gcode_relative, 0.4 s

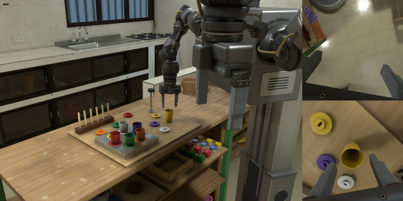R 125 -530 115, 0 0 -100, -99 13 0, 61. L 381 423 490, 0 0 -100, 0 100 0, 110. Base. Camera 618 835 677, -26 -90 -35, -96 27 0

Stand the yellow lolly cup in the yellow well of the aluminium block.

T1 G91 G1 X3.0 Y1.2 Z-37.2 A0.0 B0.0 C-0.5 S41.7
